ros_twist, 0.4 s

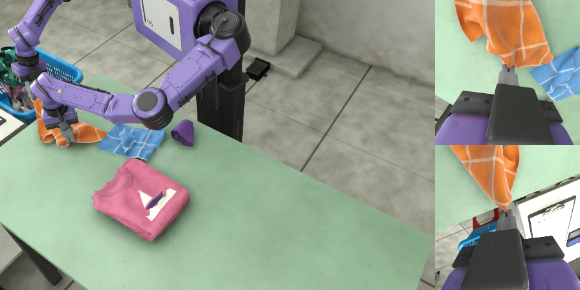R 507 -256 907, 25 7 -97, 96 12 25, 2. L 499 -52 859, -1 1 -100, -92 40 1, 2. Base. Camera 720 919 1835, -43 -48 -76, -74 67 0

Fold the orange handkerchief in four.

right_twist: {linear: {x: -0.003, y: 0.006, z: 0.017}, angular: {x: -0.01, y: 0.05, z: -0.02}}
right_gripper: {position: 0.000}
left_twist: {linear: {x: -0.005, y: 0.004, z: 0.006}, angular: {x: 0.00, y: 0.00, z: 0.02}}
left_gripper: {position: 0.000}
cmd_vel: {linear: {x: 0.000, y: 0.000}, angular: {z: 0.000}}
